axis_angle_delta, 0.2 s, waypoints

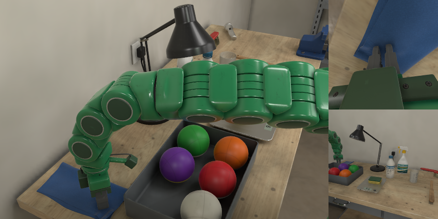R 710 207 14, -2 3 -100, 72 -70 -3, 12. Camera 302 620 703, 38 -72 -58, -89 -46 -1

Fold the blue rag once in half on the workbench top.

position: -0.1 0.2 -0.2; gripper: 2.2
